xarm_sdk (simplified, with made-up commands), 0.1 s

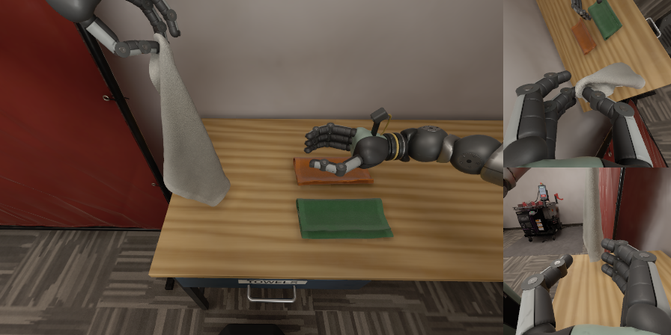R 486 -141 1091, 1 99 -12, 100 -1 1, 44, tips 0 -32 145, 23 30 147, 0 30 147, -23 30 147. L 527 161 1300, 27 -56 -78, -67 47 -57, 0, tips 0 1 141, 23 -33 147, 0 -14 148, -23 -24 147. Base. Head 0 49. Camera 132 0 1445, 66 0 -75, 0 -100 0
right.set_servo_cartesian([486.5, -140.8, 1090.8, 173.4, -83.1, 96.0])
right.set_gripper_position(298)
right.move_thumb(0.0, -31.7, 145.0)
right.move_index(23.0, 29.8, 146.8)
right.move_middle(0.0, 30.2, 146.7)
right.move_ring(-23.0, 30.3, 147.0)
left.set_servo_cartesian([526.8, 160.7, 1299.7, -144.0, -14.3, -135.3])
left.set_gripper_position(0)
left.move_thumb(0.0, 1.4, 141.0)
left.move_index(23.0, -32.6, 147.0)
left.move_middle(0.0, -14.1, 148.2)
left.move_ring(-23.0, -24.4, 146.6)
base.move(0.0, 0.0, 0.0)
head.move(0.1, 48.7)

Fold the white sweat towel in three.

right.set_servo_cartesian([486.4, -140.8, 1090.8, 173.5, -83.1, 95.9])
right.set_gripper_position(300)
right.move_thumb(0.0, -31.7, 145.1)
right.move_index(23.0, 30.2, 146.9)
right.move_middle(0.0, 30.5, 146.8)
right.move_ring(-23.0, 30.0, 147.1)
left.set_servo_cartesian([526.4, 160.1, 1299.0, -145.5, -19.6, -128.4])
left.move_thumb(0.0, -9.4, 134.9)
left.move_index(23.0, -32.9, 147.0)
left.move_middle(0.0, 3.0, 141.4)
left.move_ring(-23.0, -24.5, 146.5)
base.move(0.1, -0.1, 0.0)
head.move(0.1, 48.8)
